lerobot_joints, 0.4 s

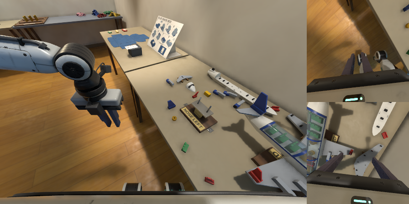R joints 140 84 -128 71 -93 108 -56, 340 -652 168, -11 -4 -99, 64 -77 -4, 117. L joints 121 42 -117 125 106 -73 -106, 356 161 109, 0 0 -100, -2 -100 1, 25. Torso joints 270. Base. Head 0 49. Camera 148 0 476, 66 0 -75, 0 -100 0
{"right_j1.pos": 139.6, "right_j2.pos": 84.1, "right_j3.pos": -128.3, "right_j4.pos": 71.0, "right_j5.pos": -93.4, "right_j6.pos": 107.6, "right_j7.pos": -55.6, "right_grip.pos": 91, "left_j1.pos": 120.8, "left_j2.pos": 42.1, "left_j3.pos": -117.4, "left_j4.pos": 124.8, "left_j5.pos": 106.0, "left_j6.pos": -72.8, "left_j7.pos": -106.1, "left_grip.pos": 20, "t1.pos": 269.8, "forward.pos": 0.0, "left.pos": 0.0, "turn_left.pos": 0.0, "pan.pos": -0.1, "tilt.pos": 48.8}

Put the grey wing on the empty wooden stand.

{"right_j1.pos": 134.4, "right_j2.pos": 88.4, "right_j3.pos": -128.8, "right_j4.pos": 59.0, "right_j5.pos": -99.7, "right_j6.pos": 100.7, "right_j7.pos": -59.1, "right_grip.pos": 91, "left_j1.pos": 120.8, "left_j2.pos": 42.0, "left_j3.pos": -117.4, "left_j4.pos": 124.8, "left_j5.pos": 106.0, "left_j6.pos": -72.8, "left_j7.pos": -106.1, "left_grip.pos": 20, "t1.pos": 269.8, "forward.pos": 0.0, "left.pos": 0.1, "turn_left.pos": 0.0, "pan.pos": -0.1, "tilt.pos": 48.7}
